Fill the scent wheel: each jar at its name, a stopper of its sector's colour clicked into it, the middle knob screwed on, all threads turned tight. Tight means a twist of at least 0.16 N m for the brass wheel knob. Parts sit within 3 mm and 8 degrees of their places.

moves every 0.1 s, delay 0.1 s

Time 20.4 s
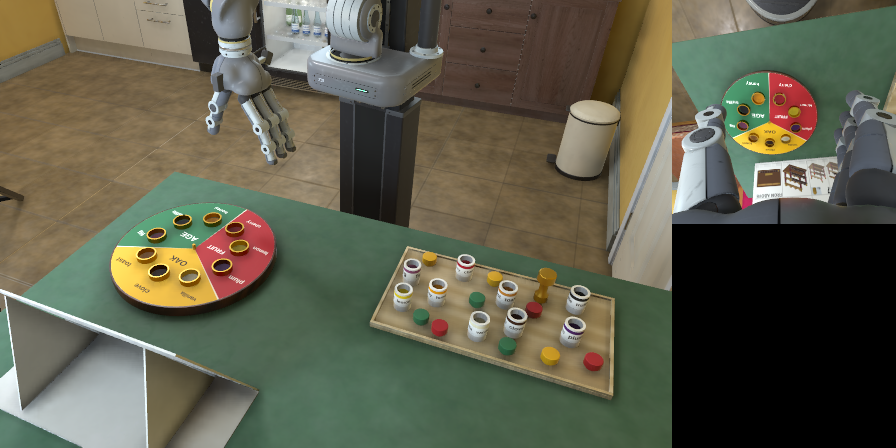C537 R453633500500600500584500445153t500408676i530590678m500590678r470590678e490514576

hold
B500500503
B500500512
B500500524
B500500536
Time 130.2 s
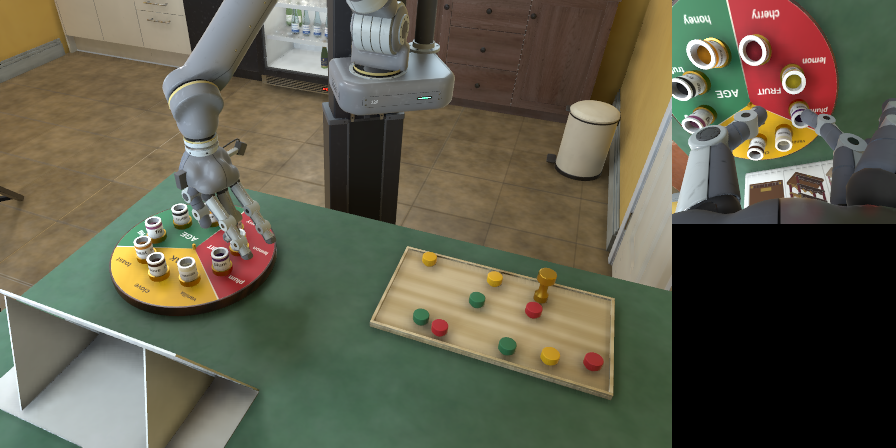C537 R441666466501600499577499436046t500465676i530624657m500534678r470624657e495535521

R550500479500501499500
R551500478500502500500
R551500478
R551500478499501499500
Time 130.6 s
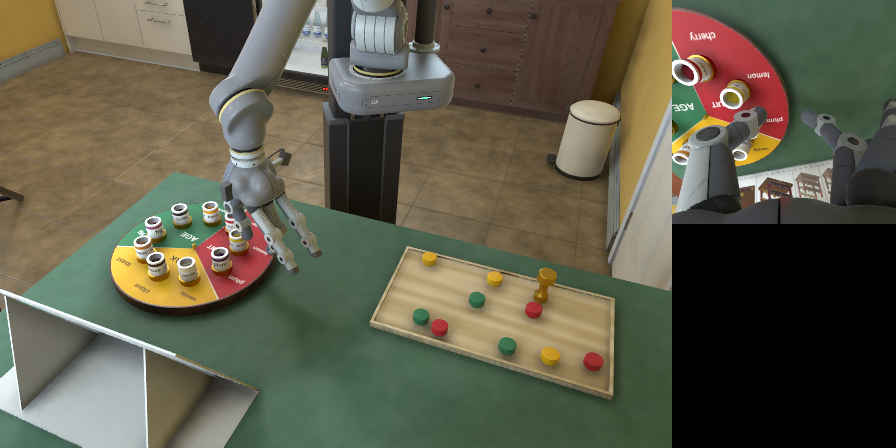C537 R464666456501600499575499434046t500465676i530624657m500534678r470624657e506533519

R550499479499501499500
R549499479500502499500
R550500478
R551501478499501500500
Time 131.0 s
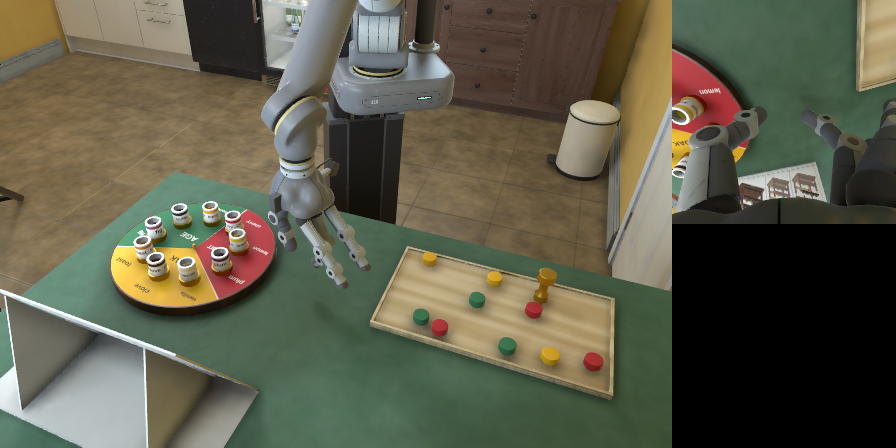C537 R486666447501600499573498432046t500465676i530624657m500534678r470624657e517533517

R550500479499501500500e527506494
R550500479500502499500e526508493
R550500478e524508493
R551500478499501499500e523509493
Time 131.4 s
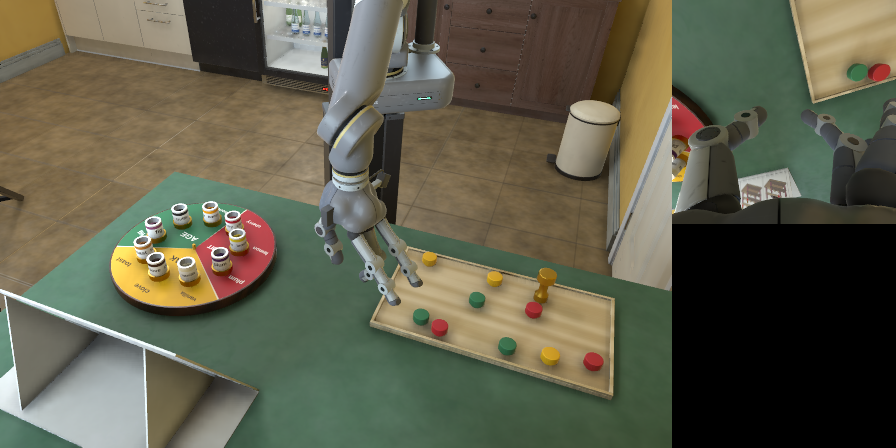C537 R508666437502600498572498430046t500465676i530624657m500534678r470624657e528536514

R551500479499501499500
R550499479499501499500
R550500478499502500500
R550500478
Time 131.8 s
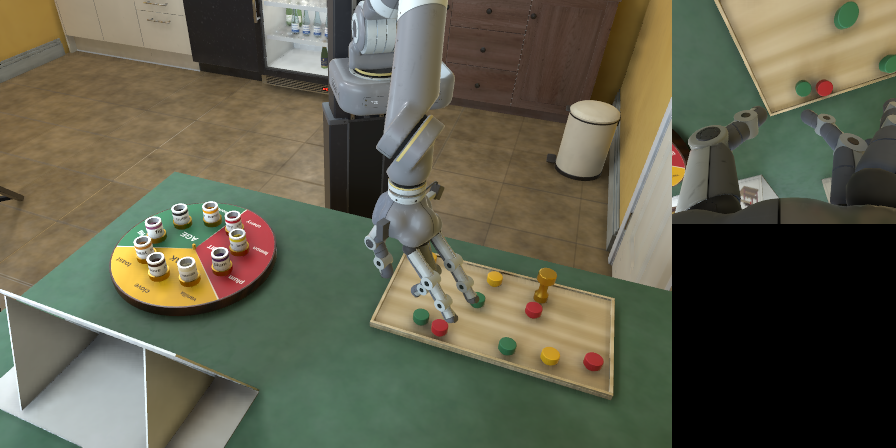C537 R531666428503600498571497429046t500465676i530624657m500534678r470624657e538541510

R551500479499501499500
R550500479499501499500
R549500478500502499500
R550501478
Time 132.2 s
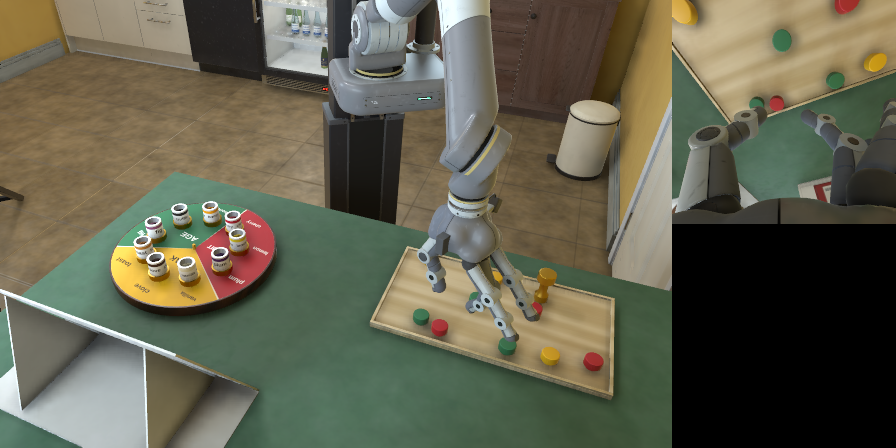C537 R553666418503600497569496428046t500465676i530624657m500534678r470624657e548548507

R551502478499501499500
R549504479
R548507480499501500500
R543513482
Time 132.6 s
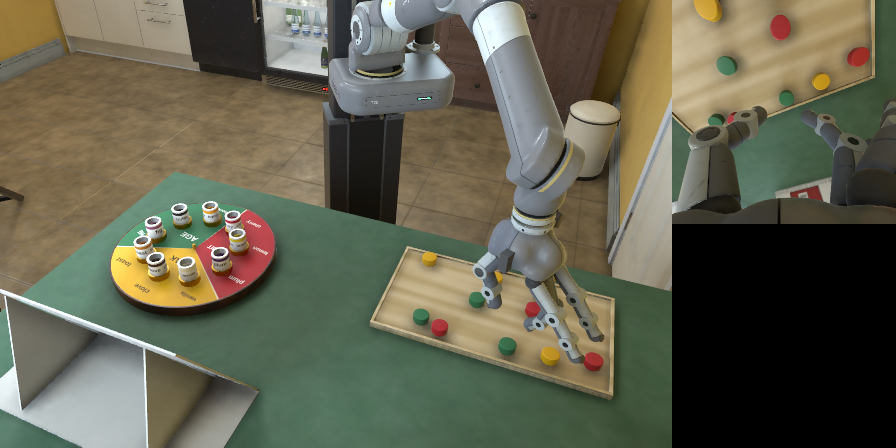C537 R575666409503600497567496426046t500465676i530624657m500534678r470624657e557562501

R533519485
R520521490
R508519495
R502512499
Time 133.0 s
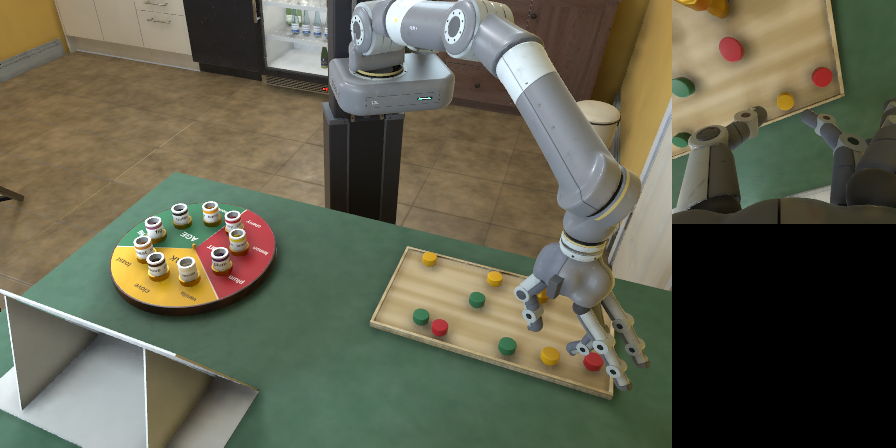C537 R590674402502600497567496426046t500465676i530624657m500534678r470625657e563580497

R500505500
hold
hold
hold
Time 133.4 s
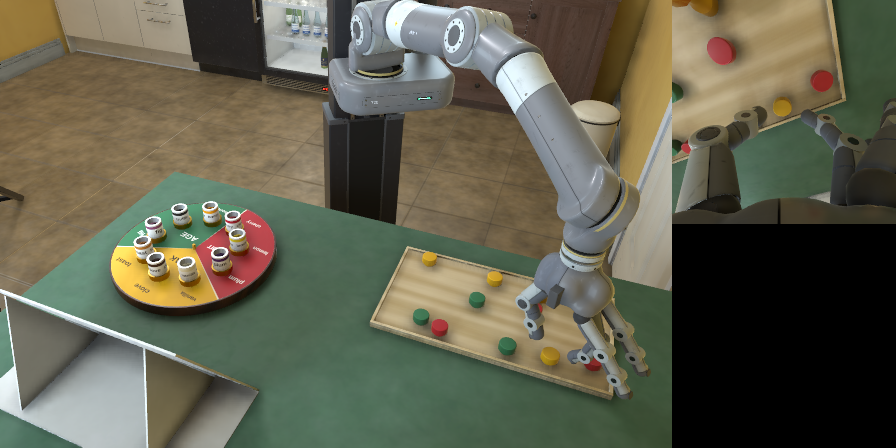C537 R591677402503600497567496426046t500465676i530624657m500534678r470624657e563582496

hold
R500503500
R499508500
R499513500
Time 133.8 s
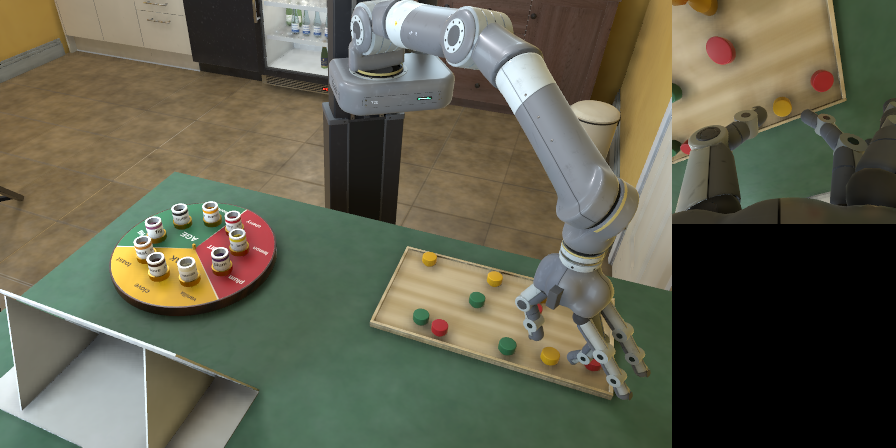C537 R591678402503600497567495426046t500465676i530624657m500534678r470624657e563582496

R500514500
R500512500
R500508500
R500503500
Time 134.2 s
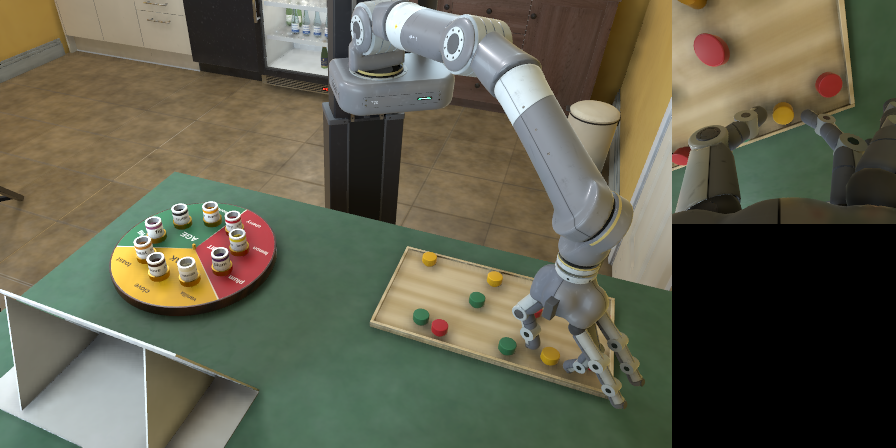C537 R591684402503600497567496426046t500465676i530624657m500534678r470624657e563586495

hold
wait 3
Rt500508500m500491500
Rt500512500m500488500
Rt500512500m500487500
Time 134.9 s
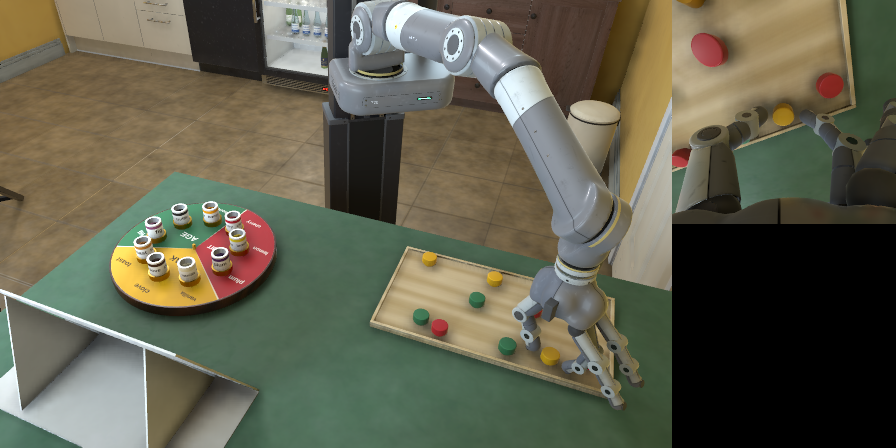C537 R591684402503600497567495426039t500468676i530624657m500530678r470624657e563586495

Rt500511500m500493500
Rt500510496i500498502m500482493r500498502
Rt500524489i500495505m500460479r500495505
Rt500537479i500493506m500443461r500493506
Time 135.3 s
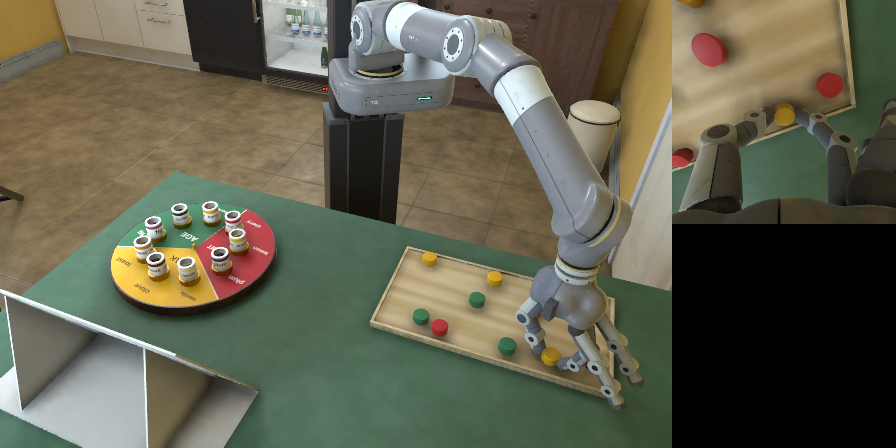C537 R591684402503600497567495426023t500476676i530624658m500522678r470624658e563586495

Rt500538479i500492506m500444461r500492506
R500495500t500538479i500492506m500443460r500492506
R499486500i500492506r500492506
R494474502i500492505m500442460r500492505
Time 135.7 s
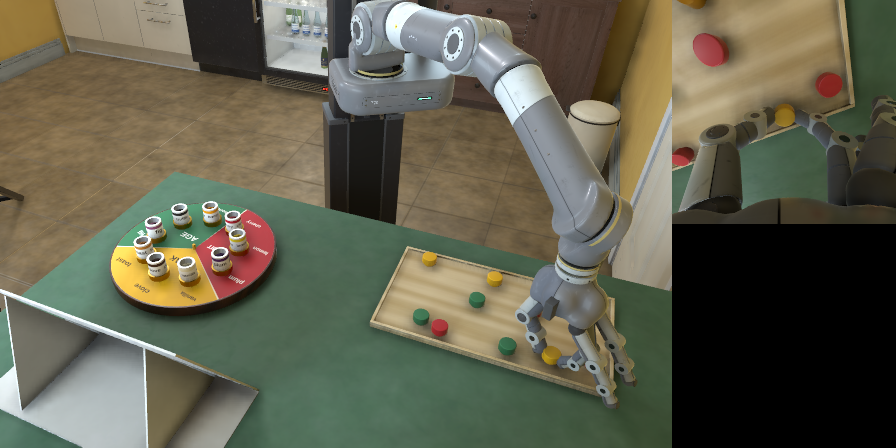C537 R591683402503600497567495426021t500477675i530614665m500522678r470614665e563586495

R486463505i500492505r500492505
R474461508i500492505r500492505e494457511
R462468511500501500500i500492505r500492505e489456512
R454478513i500492504r500492505e483459512
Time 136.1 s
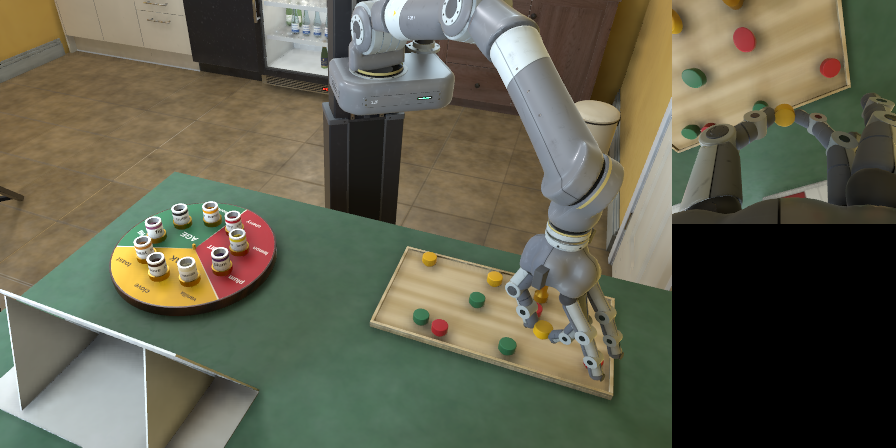C537 R582668405503600496567495426021t500477675i530605672m500522678r470605672e561571499

R448487515501501500500e480465510
R446493515
R447498515501501500500i500496502r500499500
R447500516
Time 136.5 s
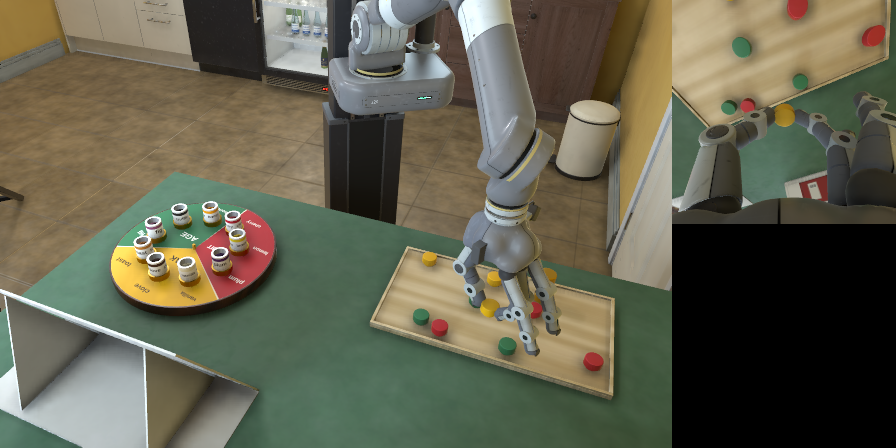C537 R560663411504600496566495425021t500477675i530598675m500522678r470598676e552555503

R446500516500501501500
R447499515500502501500r500498500
R447499515
R447500516501501500500r500497501
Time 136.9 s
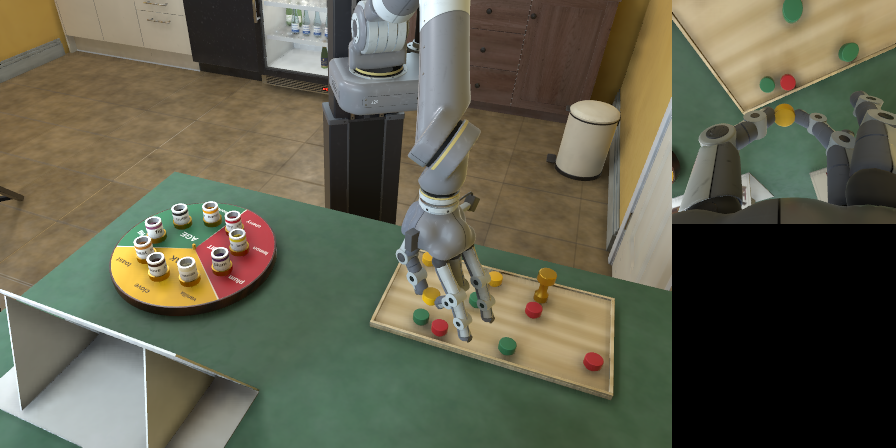C537 R536663418503600496564495423021t500477675i530595677m500522678r470596676e542546506

R447500516
R447500516500501500500
R447500515e479494504
R447500515501501501500
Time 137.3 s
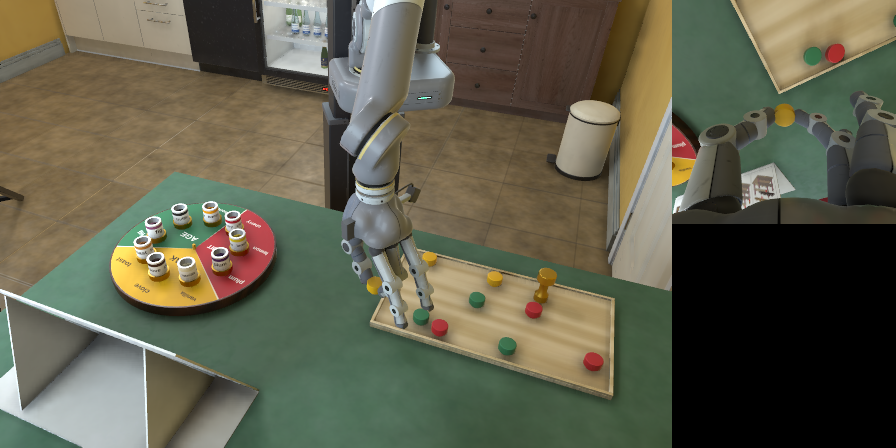C537 R513663425504600496563494423021t500477675i530594677m500522678r470594676e530541509

R447500515501501501500
R446500516500501500500
R446500516500501500500
R447499515
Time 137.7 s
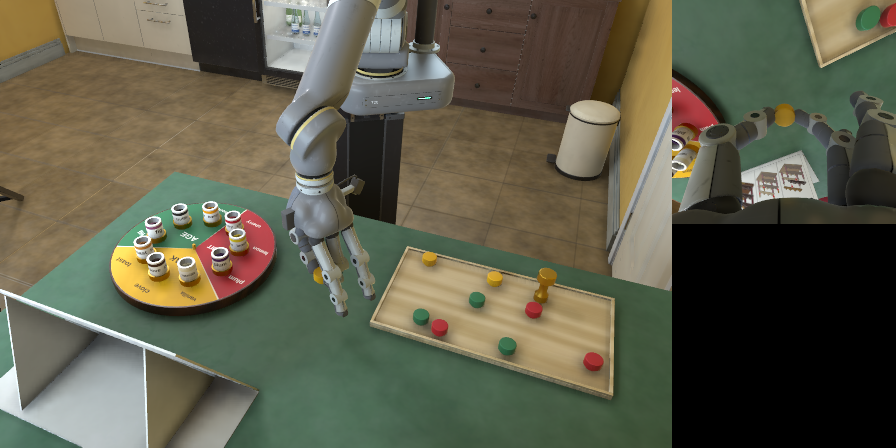C537 R489663432503600496562495422021t500477675i530594677m500522678r470594676e520539510

R448499515500502501500
R447500516
R447500516500501500500
R447500515
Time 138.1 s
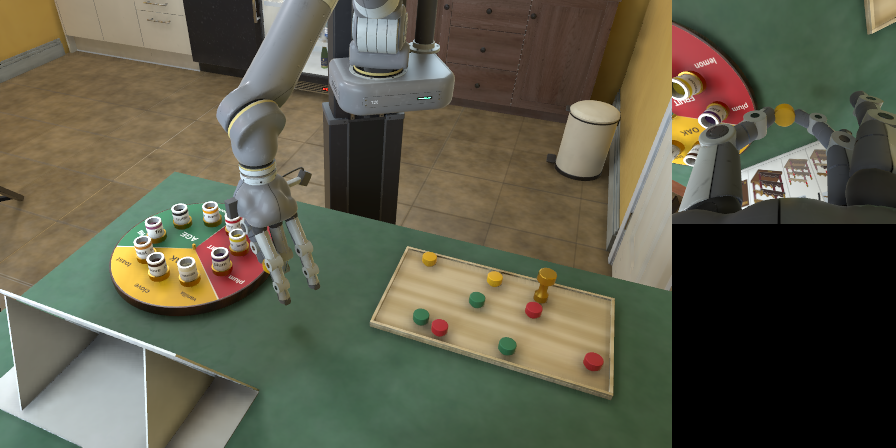C537 R465663438503600496561495421021t500477675i530594677m500522678r470594676e509540512

R447500515500501500500
R447500515e475510501
R448501516
R452502514
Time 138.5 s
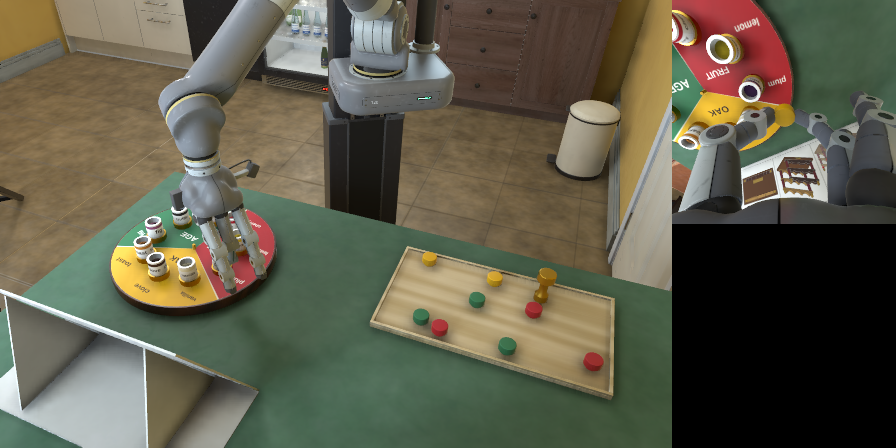C537 R442663445503600496560495420021t500477675i530594677m500522678r470594676e496543513

R459502512500501501500
R471505509
R484508505
R494508502
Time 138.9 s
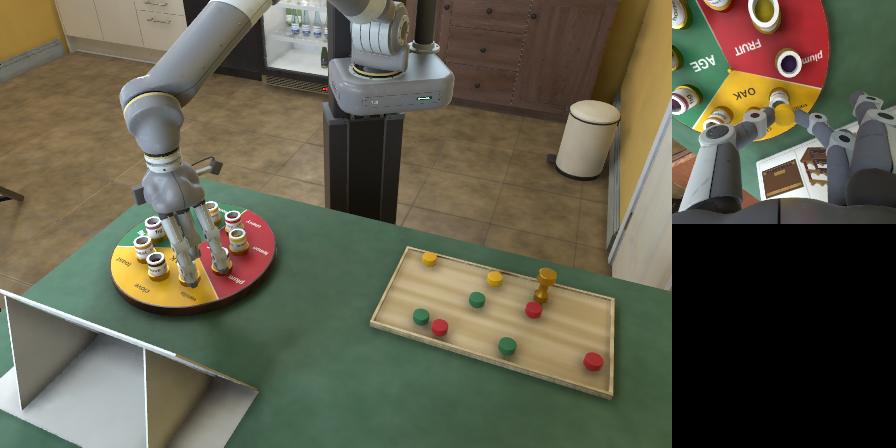C537 R426665450503600496560495420021t500477675i530594677m500522678r470594676e487548513

hold
hold
hold
R500500500
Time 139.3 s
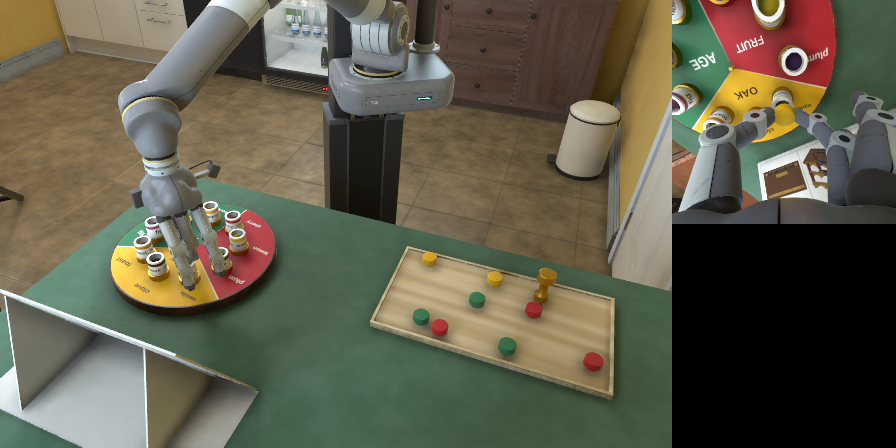C537 R425666450502600496560495420021t500477675i530594677m500522678r470594676e485549513

hold
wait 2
R500503500
R499506500500500499500
R499506500
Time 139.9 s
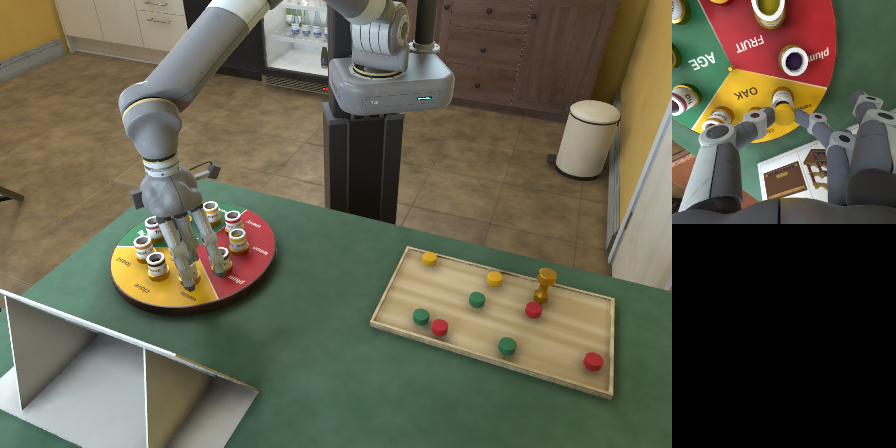C537 R425667450503600496560495420021t500477675i530594677m500522678r470594676e485549513

R500506500
R501507500
R501508500
R500508500
